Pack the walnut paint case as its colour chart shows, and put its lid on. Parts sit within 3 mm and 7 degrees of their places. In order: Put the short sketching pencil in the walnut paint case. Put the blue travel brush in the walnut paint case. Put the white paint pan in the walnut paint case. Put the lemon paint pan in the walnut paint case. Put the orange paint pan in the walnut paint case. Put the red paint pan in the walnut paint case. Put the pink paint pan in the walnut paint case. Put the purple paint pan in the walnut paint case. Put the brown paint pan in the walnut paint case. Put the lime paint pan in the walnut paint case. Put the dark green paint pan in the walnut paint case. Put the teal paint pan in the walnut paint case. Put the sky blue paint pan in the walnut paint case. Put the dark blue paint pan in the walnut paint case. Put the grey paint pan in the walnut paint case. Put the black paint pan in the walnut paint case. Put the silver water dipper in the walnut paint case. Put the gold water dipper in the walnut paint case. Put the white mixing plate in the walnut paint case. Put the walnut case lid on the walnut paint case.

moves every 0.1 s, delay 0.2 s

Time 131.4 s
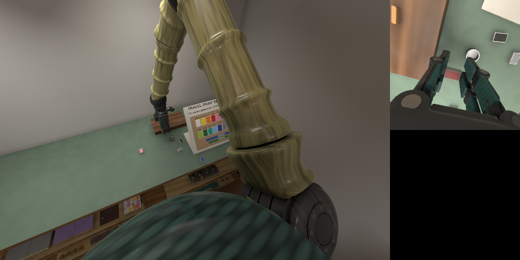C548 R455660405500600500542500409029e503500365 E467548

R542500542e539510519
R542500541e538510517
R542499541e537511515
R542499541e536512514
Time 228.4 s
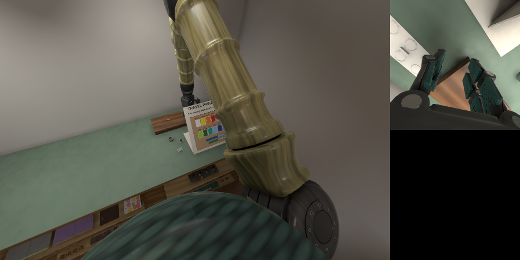C548 R483660432500600500439500421044e490505362 E467548

R459504455500516500500e463496471
R462505453500514500500e466496470
R469505450499510500500
R478506446499505500500
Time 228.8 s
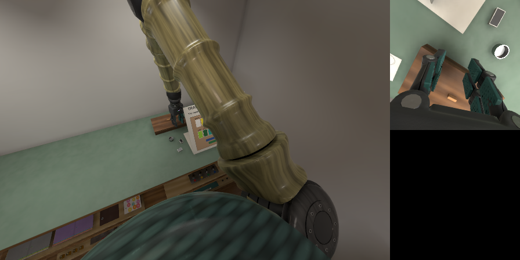C548 R465662413500600501422501438044e474502349 E467548

R491506443
R505505443
R520505446
R530505452
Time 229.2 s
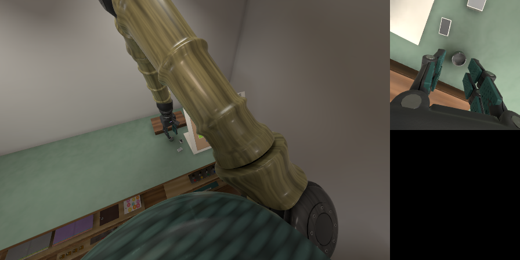C548 R461664389500600501419501441044e468497339 E467548

R533507460
R530509469
R522512480
R513512489
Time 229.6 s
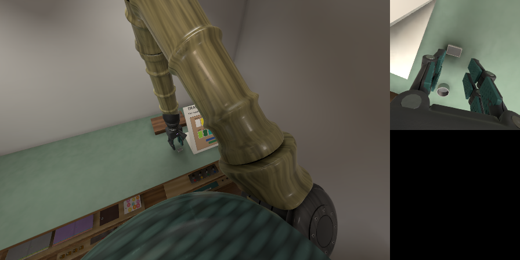C548 R473667372500600501419500441044e478493344 E467548

R506508495
hold
hold
R500499500
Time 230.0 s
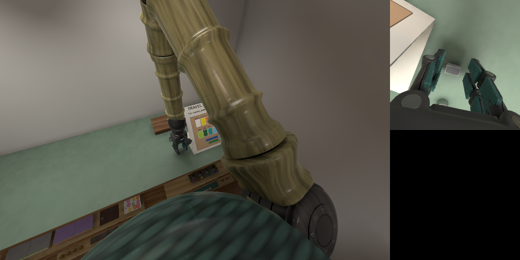C548 R477671369500600500419500441044e482495348 E467548

R500501500
R500507500
R500513499500499500500
R500511500
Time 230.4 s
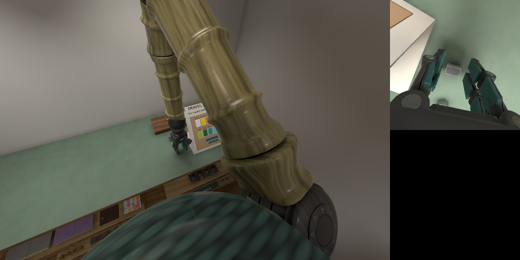C548 R477672369500600500419500441044e481496349 E467548

R500505500
hold
hold
R500500500500500500479
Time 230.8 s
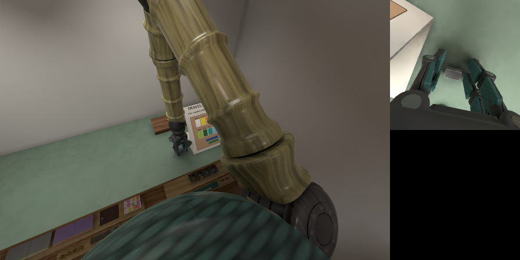C548 R477675369500600500420500441044e482498352 E467548

hold
hold
hold
hold
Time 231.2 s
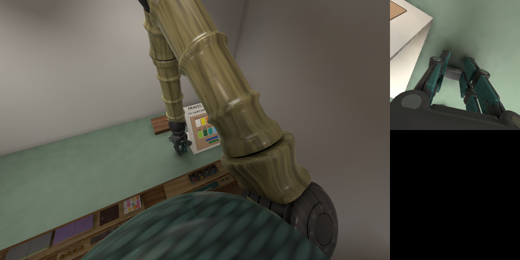C548 R477675369500600500420500441029e482498352 E467548

R500500500500500500492
hold
hold
R500495500
R498489501
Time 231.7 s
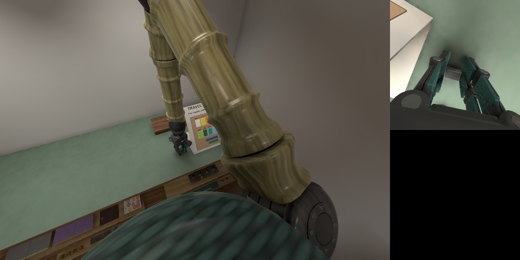C548 R477675369500600500420500441029e482498352 E467548

R488483509e491489483
R477480521
R468482534
R464486543
